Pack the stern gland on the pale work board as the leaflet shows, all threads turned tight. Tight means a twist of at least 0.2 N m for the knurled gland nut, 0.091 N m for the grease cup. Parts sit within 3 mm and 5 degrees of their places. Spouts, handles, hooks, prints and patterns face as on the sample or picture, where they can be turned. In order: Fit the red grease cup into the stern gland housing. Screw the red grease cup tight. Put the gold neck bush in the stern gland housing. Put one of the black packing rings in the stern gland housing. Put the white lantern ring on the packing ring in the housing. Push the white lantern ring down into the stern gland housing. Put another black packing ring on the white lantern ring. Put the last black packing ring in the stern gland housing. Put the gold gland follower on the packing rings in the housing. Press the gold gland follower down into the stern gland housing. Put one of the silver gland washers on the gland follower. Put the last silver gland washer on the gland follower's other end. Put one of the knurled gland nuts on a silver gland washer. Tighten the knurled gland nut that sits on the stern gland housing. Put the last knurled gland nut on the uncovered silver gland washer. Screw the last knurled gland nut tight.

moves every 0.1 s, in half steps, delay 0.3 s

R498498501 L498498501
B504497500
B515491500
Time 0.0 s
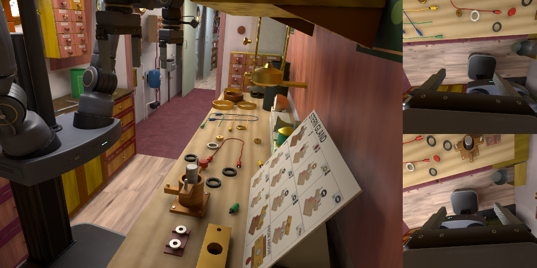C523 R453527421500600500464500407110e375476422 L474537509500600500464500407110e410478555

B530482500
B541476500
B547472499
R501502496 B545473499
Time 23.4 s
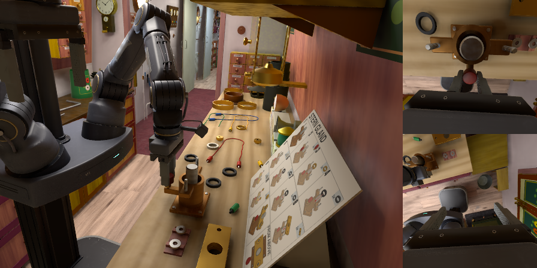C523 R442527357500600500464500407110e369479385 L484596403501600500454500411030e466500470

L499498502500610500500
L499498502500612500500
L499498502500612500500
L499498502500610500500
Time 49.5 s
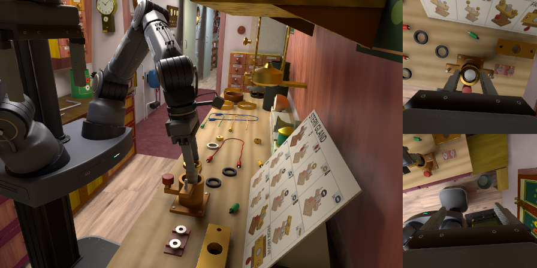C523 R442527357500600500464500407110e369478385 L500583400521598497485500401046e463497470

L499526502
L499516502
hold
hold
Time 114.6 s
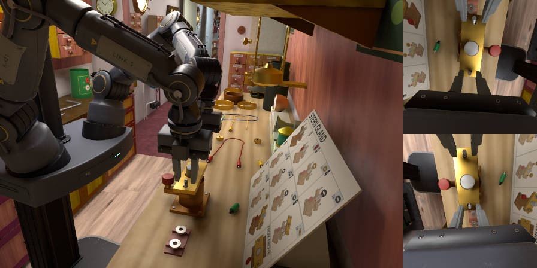C523 R497585385502599513598501479028e426491387 L503585414496599487402499522027e480504492

R496516501501500502500 L499518502
R497522503502500506500 L497526503504500505500
R496528501502500508500 L497532503
R496534501502500508500 L497536503504500507500
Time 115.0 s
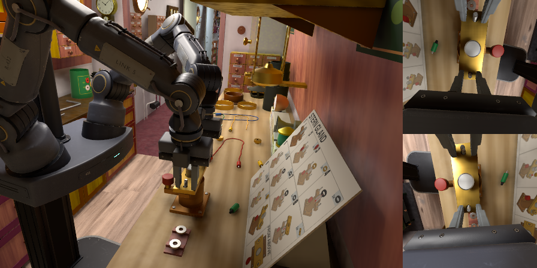C523 R497588385502599514598500479028e427492386 L503588414496599487402498521027e481505492

R494540502502500508500 L495542504503500510500
R494544502503500510500 L495546504
R493544504 L495548504
R493546504 L495548504505502511500e519530494
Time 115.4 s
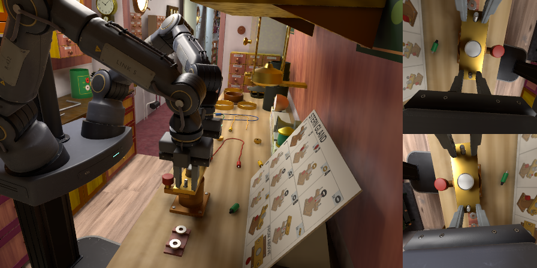C523 R497588385502599513598501479027e428493386 L503588414496599487402499521027e481506491

R493548504503500512500 L493550504e521532494
R493550504 L493552504
L493554504
R492552502
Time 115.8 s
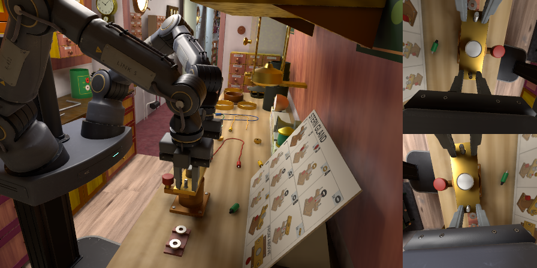C523 R497588385502599513598501479027e429494386 L503588414495599488402498521027e482507491

hold
hold
R493532504504500505500 L495534504502500506500
R495510504502500499500 L497510503499500498500
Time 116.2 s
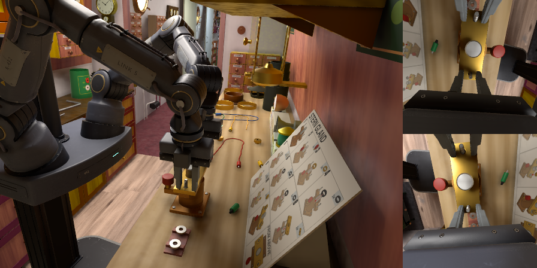C523 R497588385502599513598501479027e429494386 L503588414496599487402499521027e482507491

R497478503501500498500 L497478503
R496448501502504499512 L500448506498498501518
R496448499502520499500 L511450522496484501500
R493472498500540500500 L524480545496466501500
R496496495497562503500 L543508569496448501500
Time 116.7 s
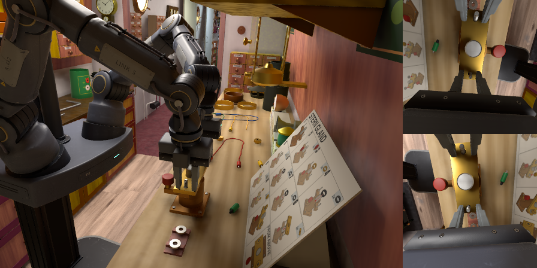C523 R497584385503599513597500478028e425491387 L503584414497599487402500521027e479504493

R499498490497580503500 L557516587494434500500
R499498488497588503500e504490534 L562516596494426500500
R498496486497588503500 L562514596493426498500
R496498487497588503500 L564514596495426497500
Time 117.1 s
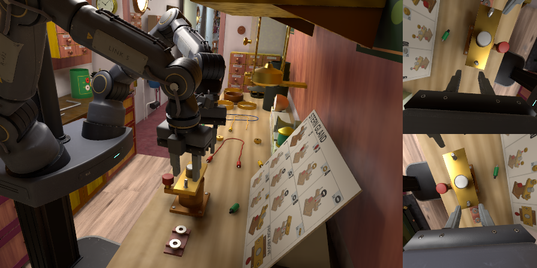C523 R497581384507599510581500441040e423488390 L512583427502599484401500487045e477499502

R496500487497588503500 L564516598495426497500
R496500487499588504500 L564516598494426495500e490494530
R496500487499588504500 L564514598496426493500
R496500487501588504500 L564514598498426494500
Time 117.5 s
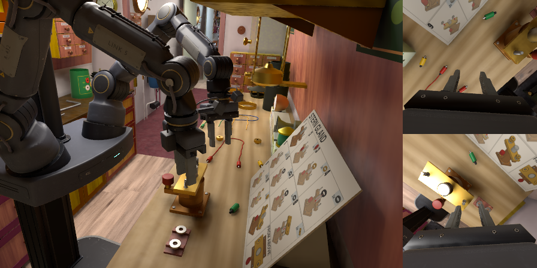C523 R497580381509600503537500407040e423487397 L524586444511598483418499443045e472495511

R495500489501588504500 L562514598498426494500
R494502487501588504500e524512532 L563514600498426492500
R495502489501586504500e524514532 L561514599500428492500
R495502489503588503500e524516526 L561514601500426494500
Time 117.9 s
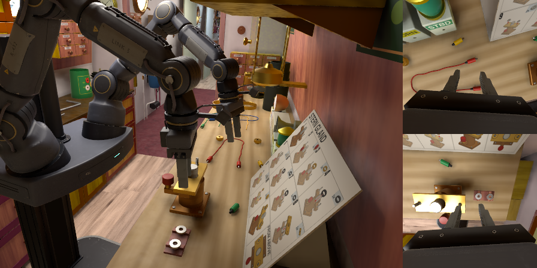C523 R496580378506600499475500403040e426487403 L537589465522597489459500409045e471494515

R495504489505588503500 L561514599500426494500
R497504488505588503500 L561514601502424493500
R495510489503584503500 L557516596504430493500
R494536481502562501500 L542524573503448495500
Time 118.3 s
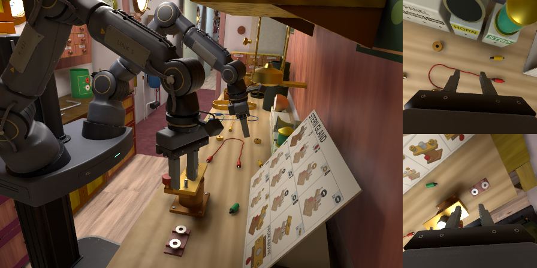C523 R496580376502600498423500436040e430490409 L550592486529596502510500401045e473496514

R493562475502538499500 L524530545501470496500
R493572477502518499500 L508522521501486498500
R495560491
R496536499
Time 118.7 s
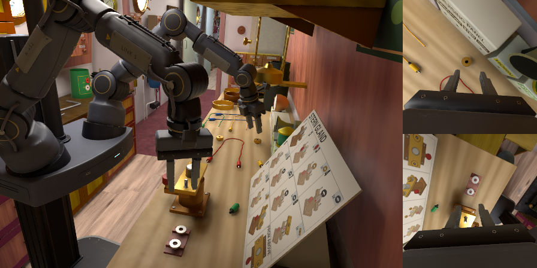C523 R495585373500600500402500482040e435494410 L561596503528595516551500414045e479502511

R496512501 L498498499
R498500501
hold
hold
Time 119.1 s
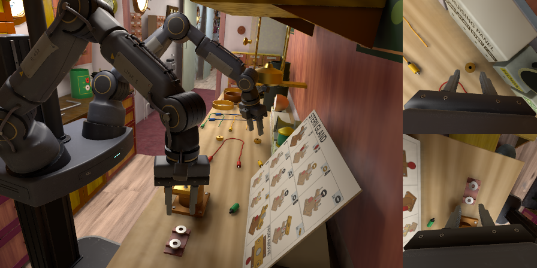C523 R495596371500600501401500487040e438497408 L562598504528594518554500416045e480502510

hold
R498498499 L498498499
L498496499
hold
R498498499
L498498499
hold
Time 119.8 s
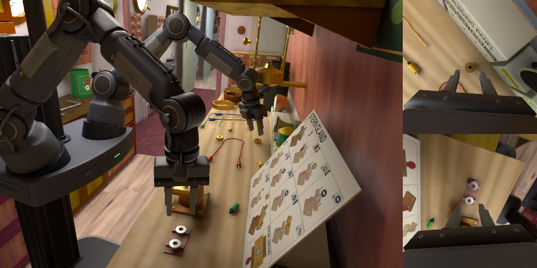C523 R495596371500600500401500487040e438497408 L562598504528594518554500416045e480502510

R498510501
R500530500
R500546500
R500550500
R498542501e521524502
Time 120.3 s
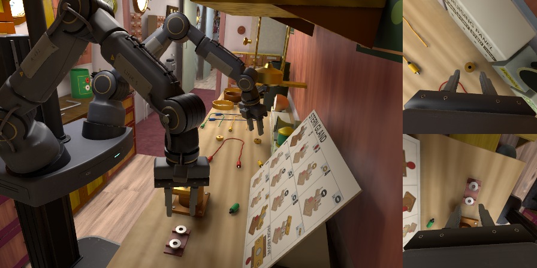C523 R495598371500600500401500487040e439498408 L562598504528594518554500416045e479502510

R498530499
R498518499
hold
hold
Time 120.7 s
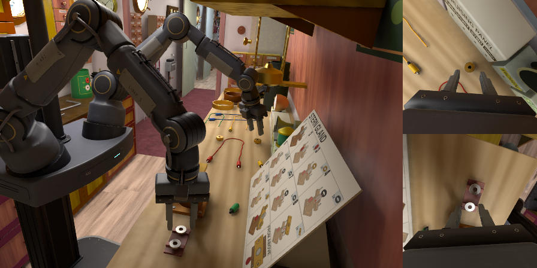C523 R495607371500600501401500487040e443502408 L562598504528594518554500416045e479502510

R498498501500500500479
hold
hold
hold
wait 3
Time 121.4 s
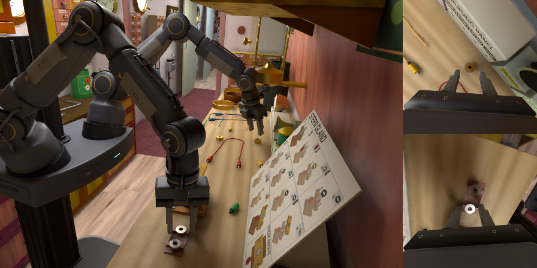C523 R495608371500600500401500487028e444503408 L562598504528594518554500416045e479502510

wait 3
R498474499
R498444499
R498412501
R497396505
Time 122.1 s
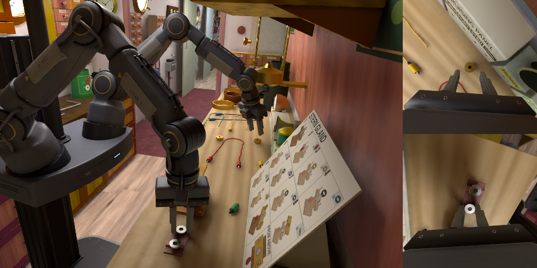C523 R495607371499600501401499487023e443502408 L562598504528594518554500416045e479502510

R501392518
R505400538500498500500
R510430570500492500500
R514460596500488500500e484488551
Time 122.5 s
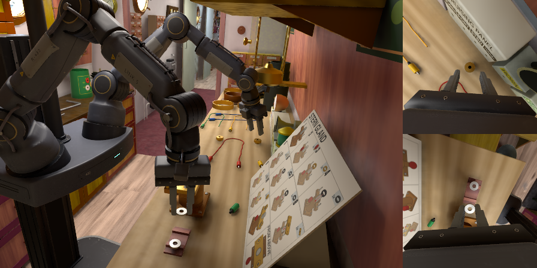C523 R495590371500600500401500487023e435494410 L562598504528594518554500416045e479502510

R516486610500486500500
R517496614500486500500
R517500614500486500500
R515502608500486500500
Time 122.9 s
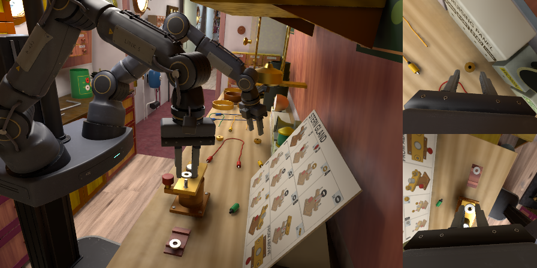C523 R498577390500600500402500480023e431490419 L562598504528594518554500416045e480502510

R509514581500490500500
R506524548502494499500
R502520520
hold
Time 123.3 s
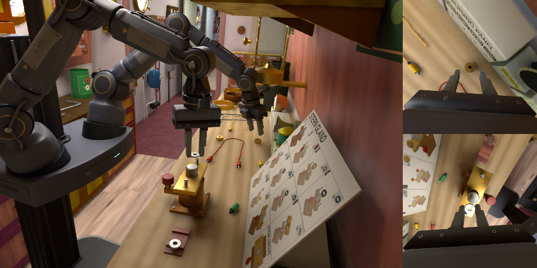C523 R502578411500600499404500471023e430492428 L562598504528594518554500416045e480502510

hold
hold
hold
hold
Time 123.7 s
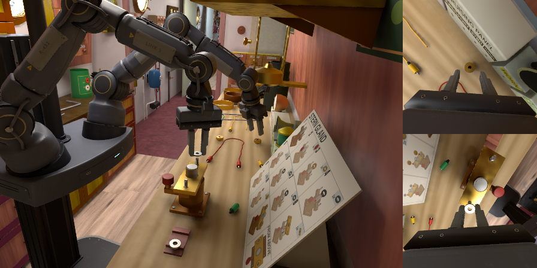C523 R502581414500600500405500470023e431493429 L562598504528594518554500416045e480502510

R498502499
R498506499
R498510499
R498510499
R498510499
R498510499
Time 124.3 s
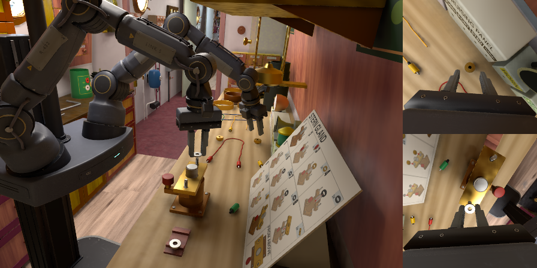C523 R502582414500600500405500470023e431493429 L562598504528594518554500416045e480502510

R498510499
R498508499
R498508499
R498508499
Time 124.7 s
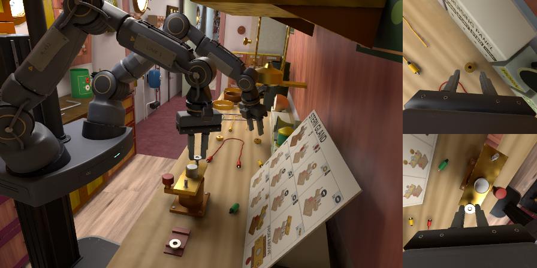C523 R502584414500600500405500470023e432494429 L562598504528594518554500416045e480502510

R498508501
R498508501
R498508499
R498508499
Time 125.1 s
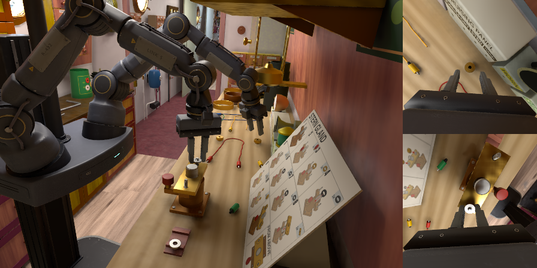C523 R503587414500600500405500470023e433494430 L562598504528594518554500416045e480502510

hold
R496502499
hold
R498498499
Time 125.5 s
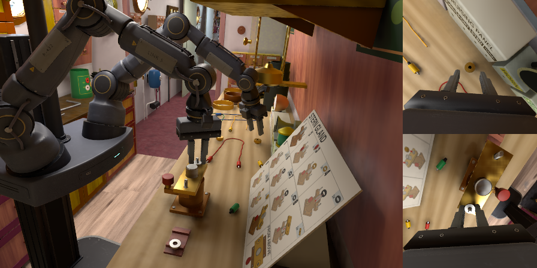C523 R503588414500600500405500470023e434495430 L562598504528594518554500416045e480502510

R498498499500500500510
hold
hold
hold
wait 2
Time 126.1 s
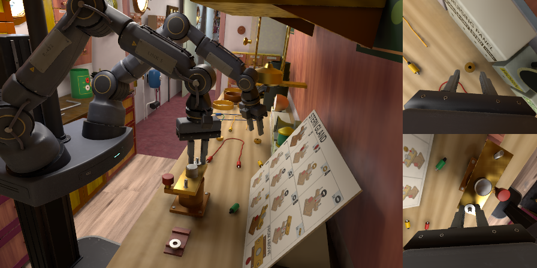C523 R502588414500600500405500470023e433495430 L562598504528594518554500416045e480502510

hold
hold
R497472497e495496504
R496446487500498500506
R490434459500484500500
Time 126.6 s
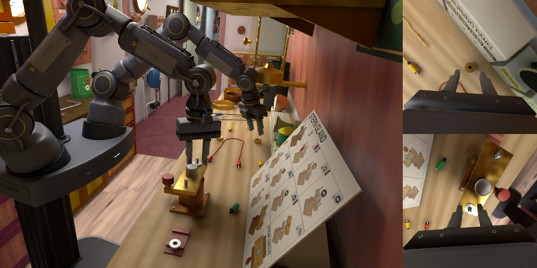C523 R502588414500600500405500470033e433495430 L562598504528594518554500416045e480502510

R484444425500470500500
R478470398500454500500
R477498388500442500500
R477518388500438500500
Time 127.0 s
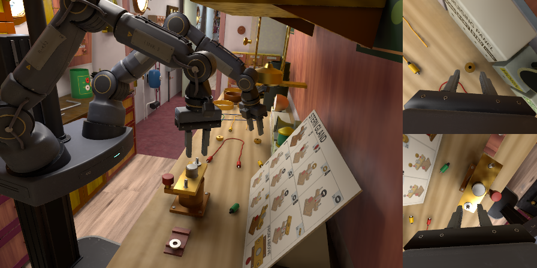C523 R501576404500600500410500456033e430491425 L562598504528594518554500416045e480502510

R477520386500436500500
R476520390500438500500
R477524388499438498500e507512431
R479542400499446498500
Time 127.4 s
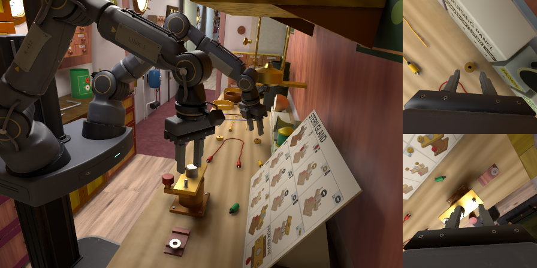C523 R497579384499600500433500426039e429489409 L562598504528594518554500416045e480502510

R481560416500456500500
R487568448500474500500
R495560474
R497534497
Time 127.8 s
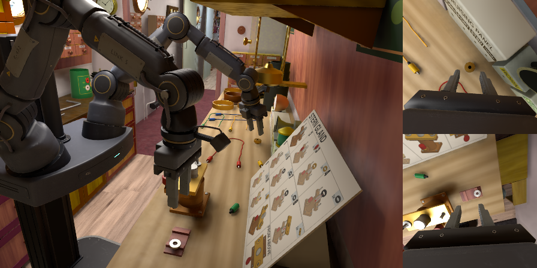C523 R493589361500600501468500405039e431493396 L562598504528594518554500416045e480502510

R498512501498500501500
hold
hold
R499518502
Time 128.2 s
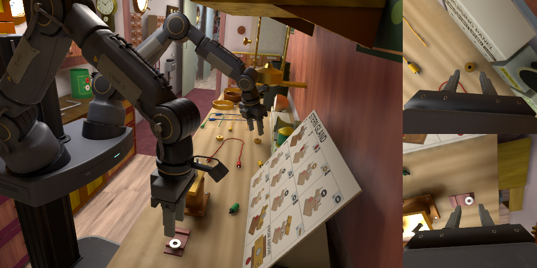C523 R492596360500600500470500405039e434496393 L562598504528594518554500416045e480502510

R499538504
R499550502
R500544500
R498534501
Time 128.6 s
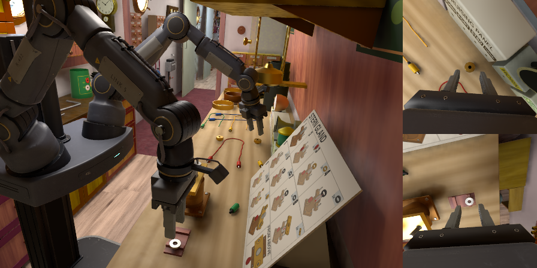C523 R493600360499600500470500405039e436497393 L562598504528594518554500416045e480502510

R498522501
R498512501
hold
hold
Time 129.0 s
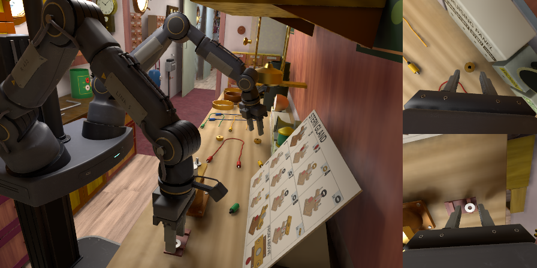C523 R493608360499600500470500405039e439501392 L562598504528594518554500416045e480502510

R498498501500500500480
hold
hold
hold
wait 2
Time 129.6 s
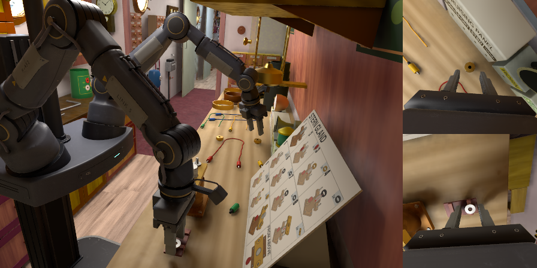C523 R493608360499600500470500405033e439501392 L562598504528594518554500416045e480502510

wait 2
R498472501
R498444507
R500418521
R503404539e466462533
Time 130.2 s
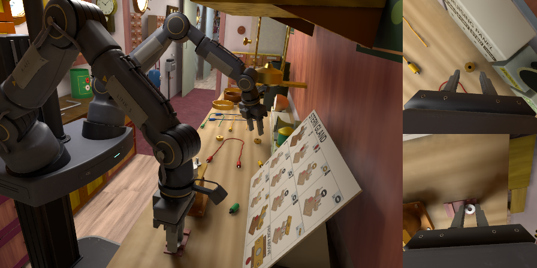C523 R493608360499600500470500405023e439500392 L562598504528594518554500416045e480502510

R507406558e469464543
R508416575
R508428585
R509442587
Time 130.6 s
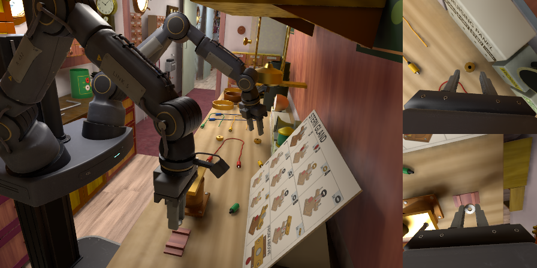C523 R494591366500600500470500405023e432492398 L562598504528594518554500416045e479502510

R507480567
R503516539
R500526513502500499500
hold
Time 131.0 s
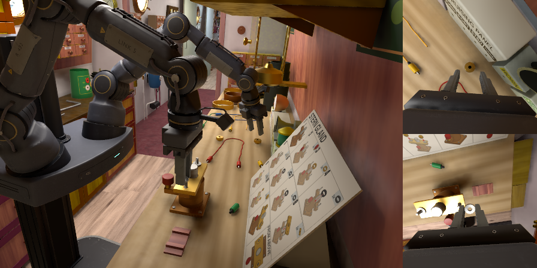C523 R496577383500600499470499405023e427488406 L562598504528594518554500416045e480502510

R498500499
hold
hold
R498504501
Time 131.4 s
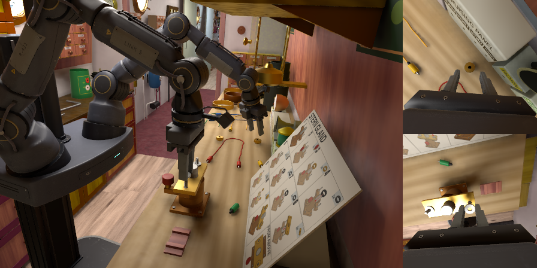C523 R496581386500600500470500405023e428489406 L562598504528594518554500416045e480502510

R500508500
R500510500
R498508499
R498508499
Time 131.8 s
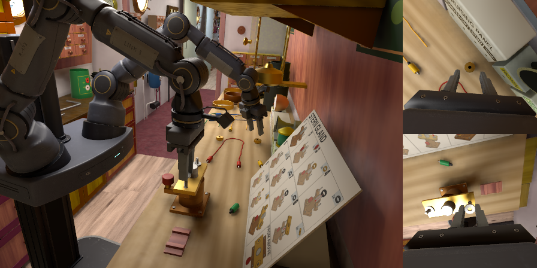C523 R496582386500600500470500405023e429489407 L562598504528594518554500416045e480502510

R498508499
R498510499
R496510501
R496508501
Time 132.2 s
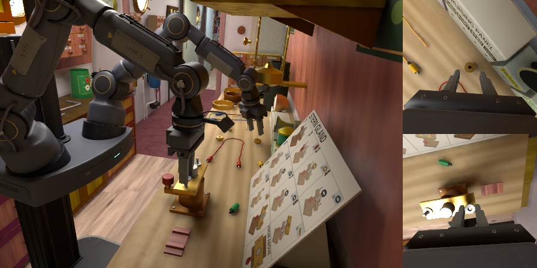C523 R497584386500600500470500405023e430490406 L562598504528594518554500416045e480502510

R498508501
R498508499
R498510499
R498510501
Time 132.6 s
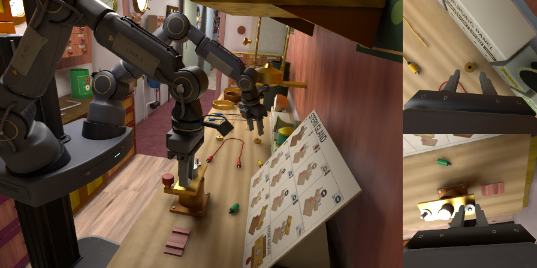C523 R496586386500600500470500405023e430490406 L562598504528594518554500416045e480502510

R498508501
R498504501
hold
hold
